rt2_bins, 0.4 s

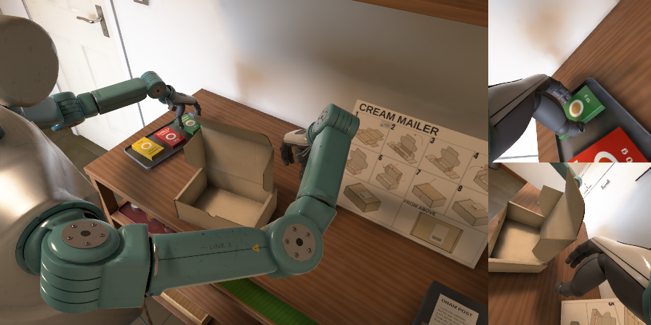R 576 -170 193, 0 0 -100, 27 96 0, 45, tips 15 17 124, 21 77 126, 4 77 125. L 631 369 33, 0 0 -100, -100 -7 0, 54, tips 15 -13 124, 21 -81 125, 4 -82 125. Base. Camera 21 -595 847, 49 55 -68, 72 -69 -3

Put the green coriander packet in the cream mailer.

0 128 128 128 128 128 128 137 128 128 128 128 128 128 128 128 128 102 105 167 128 128 135 152 128 128 128 128 128 128 128 128 128 128 128 128
